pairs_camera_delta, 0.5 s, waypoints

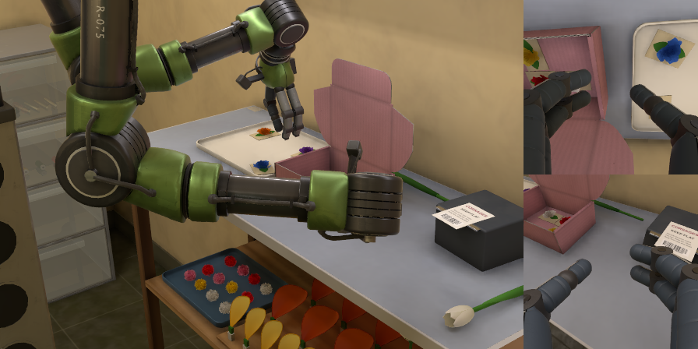R 172 39 1206, 43 2 90, 90 4 -43, 37, tips 0 -27 145, 12 26 147, -12 26 147. L 45 -94 1547, 16 92 36, -42 -27 87, 37, tips 0 28 146, 12 -27 147, -12 -27 147. Base. Camera 651, -4 -92 -40

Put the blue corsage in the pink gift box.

R: position x=+0 y=+0 z=+0 rotation rx=+0.0 ry=+0.0 rz=-0.1 grip=+1 thumb thumb_x=+0 thumb_y=-1 thumb_z=+0 index index_x=+0 index_y=+0 index_z=-1 middle middle_x=+0 middle_y=+0 middle_z=-1 | L: position x=-44 y=+31 z=+86 rotation rx=+3.3 ry=+9.6 rz=+11.1 grip=+1 thumb thumb_x=+0 thumb_y=+0 thumb_z=+0 index index_x=+0 index_y=+0 index_z=+0 middle middle_x=+0 middle_y=+0 middle_z=+0 | base forward=+0 left=+0 turn_left=+0.0
